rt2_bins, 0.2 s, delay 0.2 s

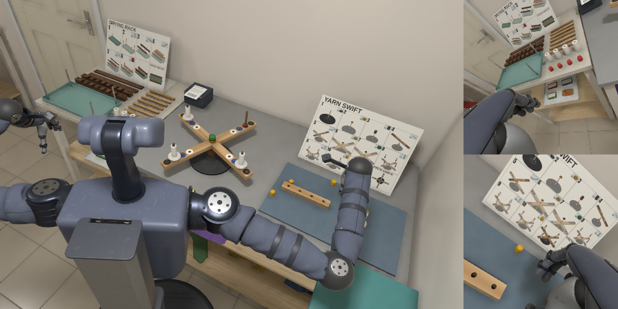R 302 -671 161, 0 0 -100, 87 -49 0, 38, tips 15 20 125, 24 73 125, 6 73 125, -10 40 66, -21 39 59. L 380 372 242, 0 0 -100, -100 0 0, 96, tips 15 12 123, 21 -106 124, 4 -106 125, -13 -107 122, -28 -104 102. Base. Camera -444 -218 1009, 72 -4 -69, 1 -100 7

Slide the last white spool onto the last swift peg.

0 115 101 112 128 128 119 154 128 128 128 128 128 128 128 128 128 128 128 128 128 128 128 128 128 128 128 128 128 0 128 128 128 128 128 128 128 128 128 128 128 128 128 128 128 128 128 128
